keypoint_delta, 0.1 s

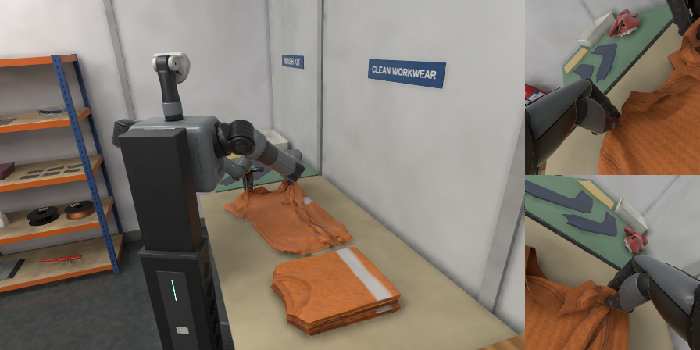R 101 738 1685, -1 100 6, -10 -6 99, 2, tips 15 32 125, 24 50 125, 6 51 126, -13 48 121. L -113 746 1630, -1 100 2, 3 2 -100, 0, tips 16 -39 124, 24 -50 125, 6 -49 125, -13 -47 121. Base. Camera 791, -2 38 92, 100 6 0

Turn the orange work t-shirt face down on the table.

R497506512501500499502501490t504526492i499488495m500491495r500500499 L498506513502500492501501492t503480492i499513495m500507496r500499500 B500500500
